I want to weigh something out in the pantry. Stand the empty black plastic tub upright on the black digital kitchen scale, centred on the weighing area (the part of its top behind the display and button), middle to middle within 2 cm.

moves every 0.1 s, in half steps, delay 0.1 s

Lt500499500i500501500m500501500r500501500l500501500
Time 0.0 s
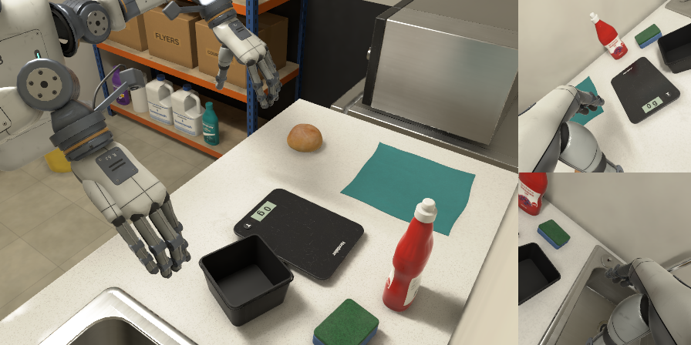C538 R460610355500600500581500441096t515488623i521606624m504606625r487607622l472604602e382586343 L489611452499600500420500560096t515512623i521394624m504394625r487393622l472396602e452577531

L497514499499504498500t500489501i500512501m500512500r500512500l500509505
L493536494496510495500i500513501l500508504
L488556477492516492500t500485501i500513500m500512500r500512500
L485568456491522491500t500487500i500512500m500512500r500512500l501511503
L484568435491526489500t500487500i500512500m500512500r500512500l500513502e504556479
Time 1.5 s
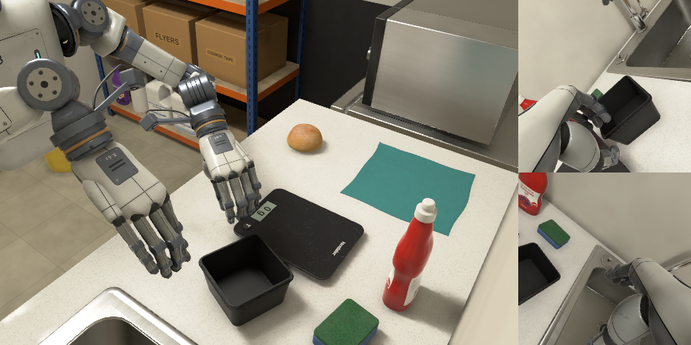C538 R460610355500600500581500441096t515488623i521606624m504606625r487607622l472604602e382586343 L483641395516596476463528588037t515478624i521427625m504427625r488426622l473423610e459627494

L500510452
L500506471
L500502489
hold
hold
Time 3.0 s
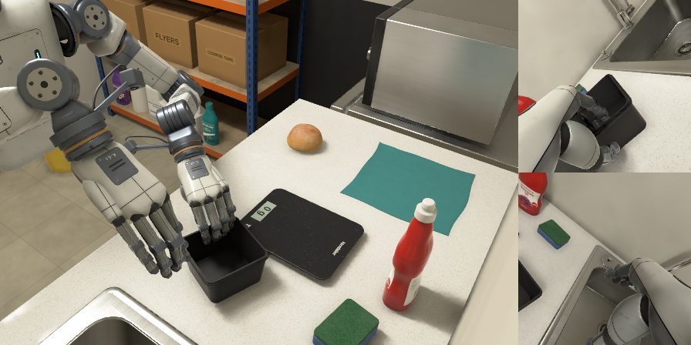C538 R460610355500600500581500441096t515488623i521606624m504606625r487607622l472604602e382586343 L471655397515596475463529588027t515473624i521432625m504431625r488434622l473431610e452634497

L500514500t500497500i500504500m500504500
L500506500t500499501i500503501m500504501
Lt500498500i500501500m500501500
Lt501490497i500505498m500502499r500503500l500503500
Lt500496500i500506500m500505500r500506500l500506500
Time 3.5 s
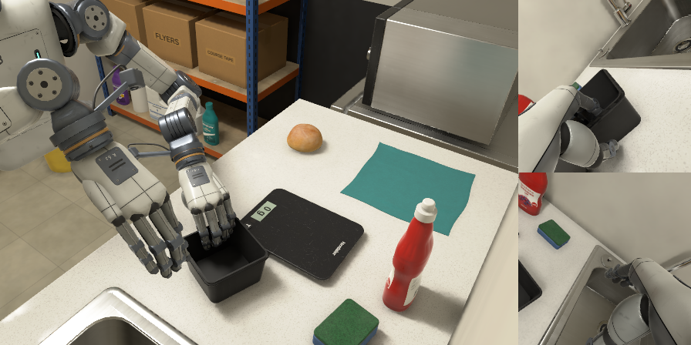C538 R460610355500600500581500441096t515488623i521606624m504606625r487607622l472604602e382586343 L471658397516596475463529588016t515468624i521437625m504436625r488437622l472436610e450634498

Li500503501l500506500
Lt499501502i500502501r500506500l500506500
Lt500498501i500506500m500505500r500506500l500506500
Lt500496500m500505500r500506500
Lt500494500i500507500m500505500
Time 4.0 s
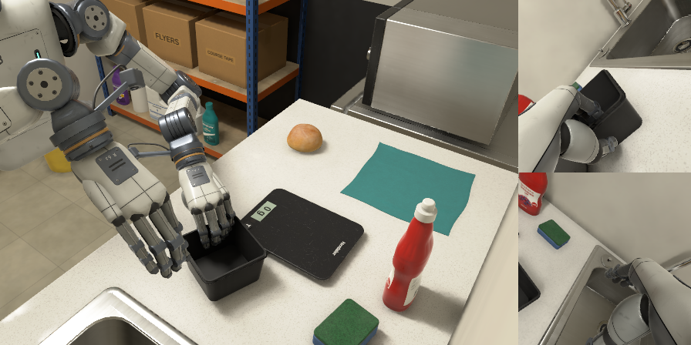C538 R460610355500600500581500441096t515488623i521606624m504606625r487607622l472604602e382586343 L471658397516596475463529588005t515463625i521444626m504443625r487447622l472445610e450634498

Lt500494500m500505500
Lt500495498i500504498m500501499r500503499l500503499
Lt501487494i499509496m500502498
Lt502479490i499513494m500503497r501504498
Lt502477490i499513494m500504498
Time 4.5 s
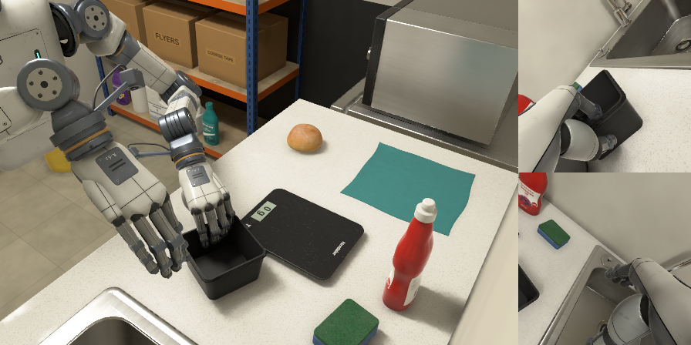C538 R460610355500600500581500441096t515488623i521606624m504606625r487607622l472604602e382586343 L471658397516596475463529588000t515461624i521446626m504447624r487450622l472449609e450634498

Li499514494
Lt502479491i498514494
hold
hold
L500486500
L503470501
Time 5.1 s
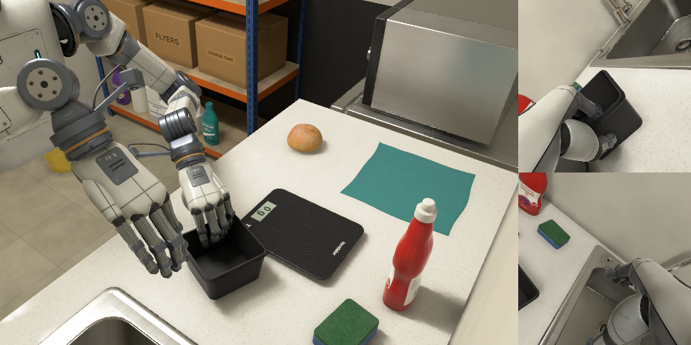C538 R460610355500600500581500441096t515488623i521606624m504606625r487607622l472604602e382586343 L471658397516596475463529588000t516460624i522446626m504448624r488450622l472449609e450634498

L511456504500496500500
L521448508500490500500
L546456519500484500500
L570472530500478500500
L584486537500476500500
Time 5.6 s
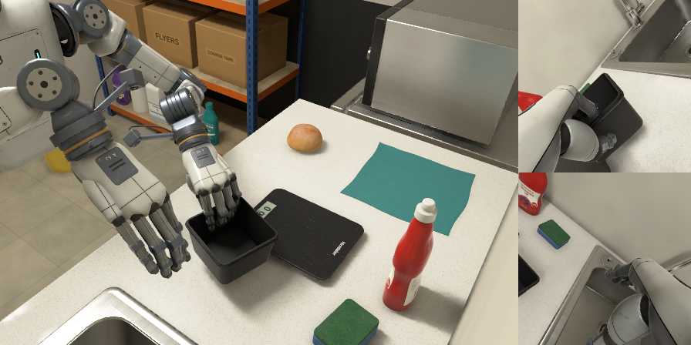C538 R460610355500600500581500441096t515488623i521606624m504606625r487607622l472604602e382586343 L477648400517596476457529586000t516460624i522446626m504448624r488450621l472449609e454631497

L589494537500474500500
L586498536499474498500
L583500535499476498500
L570508530500480500500
L554514522500484500500
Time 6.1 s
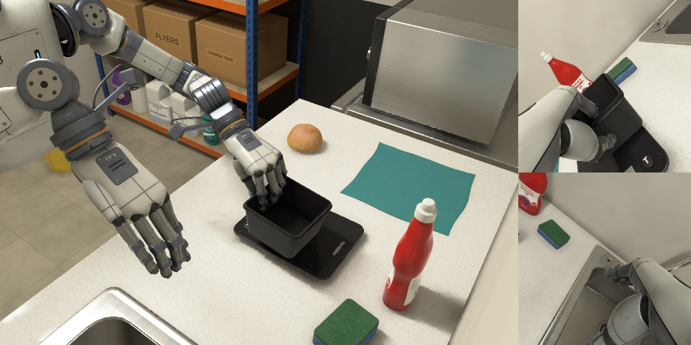C538 R460610355500600500581500441096t515488623i521606624m504606625r487607622l472604602e382586343 L500646410522596481439529573000t516459624i522446626m504448624r488450621l472449609e457627500

L538516516
L522516510
L509510505501498497500
L503504501
hold
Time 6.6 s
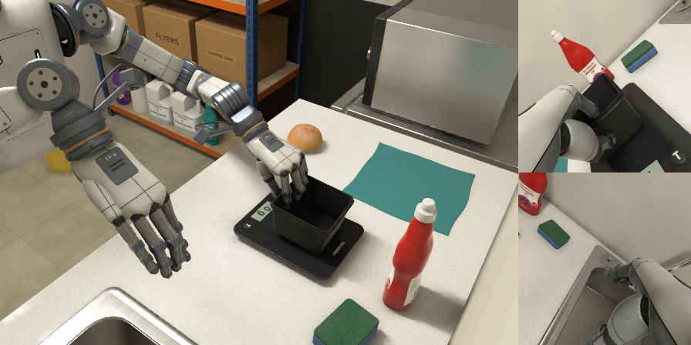C538 R460610355500600500581500441096t515488623i521606624m504606625r487607622l472604602e382586343 L510650414523596483433529569000t516459624i522446626m504448624r488450621l472449609e457627500

hold
hold
L496502500t501480491i498515493r500502499
L495506498
L495510498
L495512498
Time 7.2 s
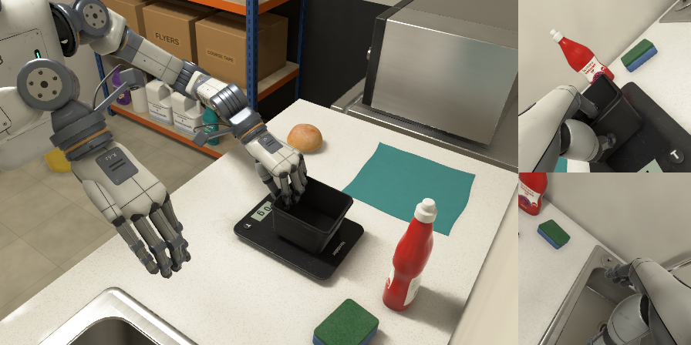C538 R460610355500600500581500441096t515488623i521606624m504606625r487607622l472604602e382586343 L509651414524596483433529569000t516459624i520446626m504448624r488450621l472449609e456628500

L497510499
L500508500
L500510500
L500508500
L500506500
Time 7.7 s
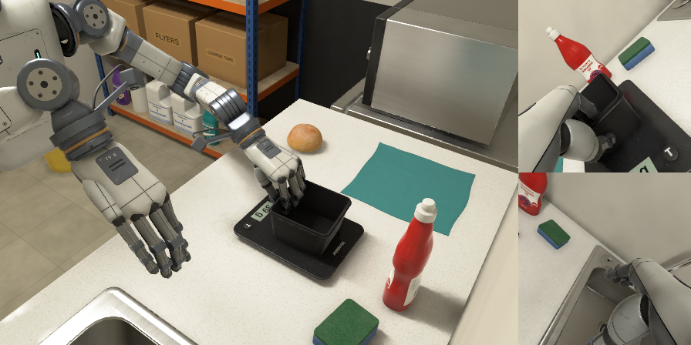C538 R460610355500600500581500441096t515488623i521606624m504606625r487607622l472604602e382586343 L508653413524596483433529569000t515459623i520446626m504448624r487450621l472449609e455629500

L500506500t501481492m501504498
hold
L500500500
hold
hold
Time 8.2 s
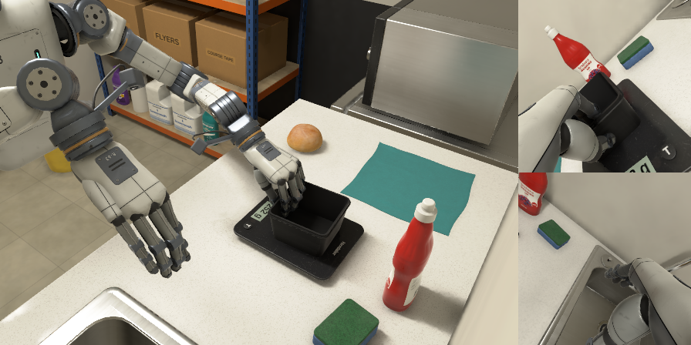C538 R460610355500600500581500441096t515488623i521606624m504606625r487607622l472604602e382586343 L508654413524596483433529568000t515459624i520446626m505448624r487450621l472449609e455629500

hold
hold
hold
Lt500485495i500512496m500503499r500501500
Lt500495499i500504499m500501500
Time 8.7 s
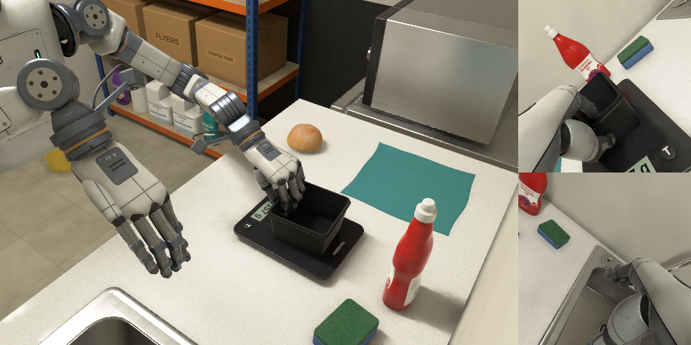C538 R460610355500600500581500441096t515488623i521606624m504606625r487607622l472604602e382586343 L508654413524596483433529568000t515459624i520446626m505448624r487450621l472449609e455629500

Lt500501500i500499500m500499500r500499500l500499500
Lt500503500i500497500m500497500r500496500l500496500
Lt500505499i500495499m500495499r500495500l499494500
Lt500510500i500489500m500490501r500488500l499489500
Li501492500r500488500l500489500
